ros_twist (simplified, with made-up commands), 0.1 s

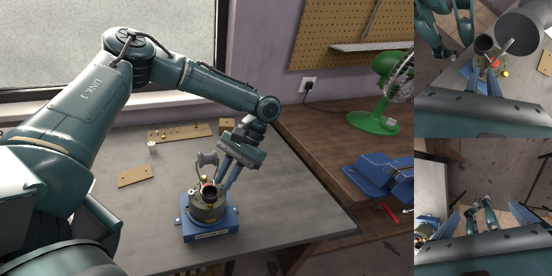R 351 -261 284, 1 0 -100, -37 -93 0, 110. L 378 182 146, -57 15 -81, 26 97 0, 18. Base. Camera 102 48 524, 66 44 -61, 55 -83 0

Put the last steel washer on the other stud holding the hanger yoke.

right_twist: {linear: {x: 0.000, y: 0.000, z: 0.000}, angular: {x: 0.00, y: 0.00, z: 0.00}}
right_gripper: {position: 0.110}
left_twist: {linear: {x: -0.003, y: 0.004, z: 0.132}, angular: {x: 0.00, y: 0.00, z: 0.00}}
left_gripper: {position: 0.029}
cmd_vel: {linear: {x: 0.000, y: 0.000}, angular: {z: 0.00}}
